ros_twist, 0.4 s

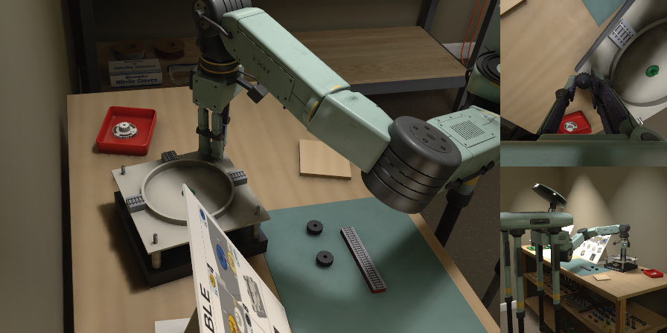R 692 -118 105, 0 0 -100, 65 76 0, 24. Base. Camera 880 662 703, -24 -74 -63, -96 25 7

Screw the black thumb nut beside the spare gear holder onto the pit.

twist: {linear: {x: 0.000, y: 0.000, z: 0.000}, angular: {x: 0.00, y: 0.00, z: 0.95}}
gripper: {position: 0.039}
cmd_vel: {linear: {x: 0.000, y: 0.000}, angular: {z: 0.000}}
